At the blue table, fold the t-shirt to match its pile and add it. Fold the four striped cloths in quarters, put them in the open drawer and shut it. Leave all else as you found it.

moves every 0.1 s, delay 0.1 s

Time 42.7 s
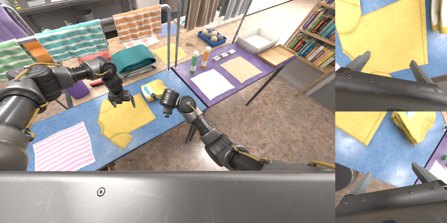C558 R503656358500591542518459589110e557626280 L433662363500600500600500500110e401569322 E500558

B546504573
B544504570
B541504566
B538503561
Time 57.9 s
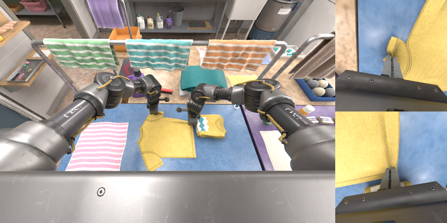C558 R538686345500600501501499600003e585584323 L480686364501600501499501400004e449580325 E500558

R500496500 L500490498
R500495499501500500500 L499488496501500501500
R500496498503500500500 L499488494503500501500
R500496498505500500500 L500487492505500500500
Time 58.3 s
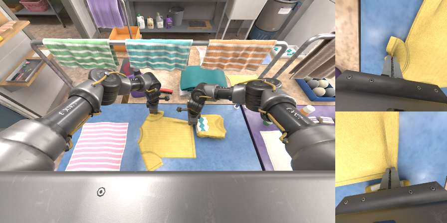C558 R538685345500600501501499600003e585583322 L480682363500600501499501400004e445577326 E500558

R500496498506500499500 L500487491506500500500
R500496498507500499500 L500486489506500500500
R500495497507500500500 L500487486507500499500
R500495496507500500500 L500487483508500499500
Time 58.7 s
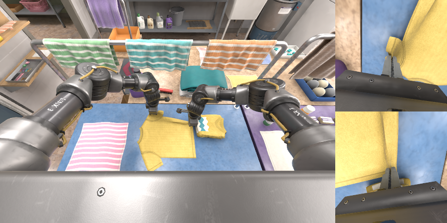C558 R538683344501600510501490600003e588583322 L480677360500600509499509400004e437573328 E500558

R500495496508500500500 L500487481508500500500
R500496496509500500500 L500489480508500500500
R500496496509500500500 L500491478508500500500
R500496496508500500500 L500492476508500500500e495498500
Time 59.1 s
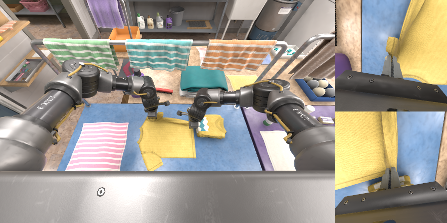C558 R538681343501598521501479598003e592583321 L480671352500598521499521402004e429570329 E500558

R500496496508500500500 L500494475508500500500e499499500
R500497495509500500500 L499496475508500500500
R500497495509500500500 L499499475508500501500
R500498495509500500500 L500501476508500501500
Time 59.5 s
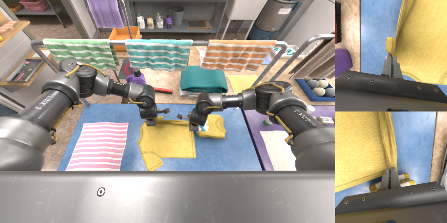C558 R538680341501595532501468595003e594585319 L480669342501595532499532405003e427571329 E500558

R500499495508500500500 L500503477508500500500
R500500495508500500500 L500504478508500500500
R500500497508500500500e499504498 L499506480508500500500
R500501497508500500500 L500508483508500500500
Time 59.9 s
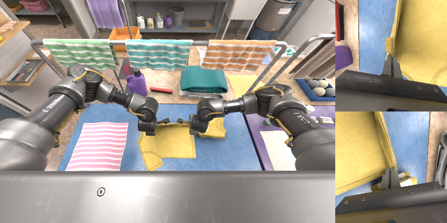C558 R538679339501590543501457590003e595587318 L480670333500591543499543409003e431576327 E500558

R499502497508500500500 L500509485508500500500
R499502497508500500500 L501509487508500500500e523516493
R500502498507500500500 L500511489507500501500e527513493
R500502499507500500500 L499511492506500501500e525511492
